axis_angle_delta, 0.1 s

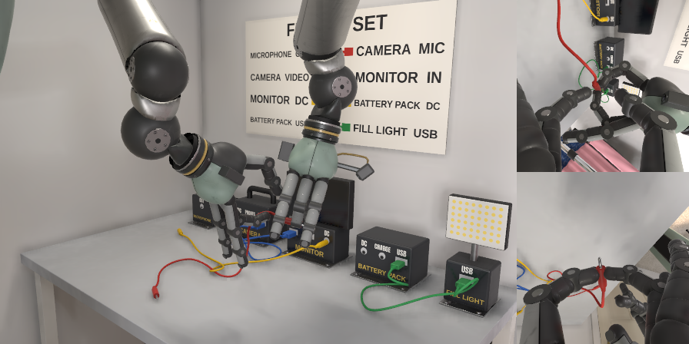R 583 -51 153, -24 11 -96, -84 -52 15, 4, tips 0 -13 128, 23 85 142, 0 8 130, -23 83 143. L 547 -21 197, 82 -17 -55, 53 -13 84, 29, tips 0 24 145, 23 -102 130, 0 -22 147, -23 -102 129. Base. Camera -16 -510 395, 73 66 -20, 67 -74 0

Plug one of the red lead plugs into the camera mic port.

right position: 0.7 0.5 1.0; rotation: 0.31 0.95 0.01 1.2; gripper: 0.0; thumb: 0.0 0.9 -0.5; index: 0.0 -0.4 0.2; middle: 0.0 -1.3 -0.8; ring: 0.0 -0.1 0.0
left position: 0.7 0.2 -0.4; rotation: -0.81 0.29 -0.51 0.3; gripper: 2.9; thumb: 0.0 0.0 0.0; index: 0.0 -0.1 -0.1; middle: 0.0 0.0 0.0; ring: 0.0 0.0 0.1
base: 0.0 0.0 0.0
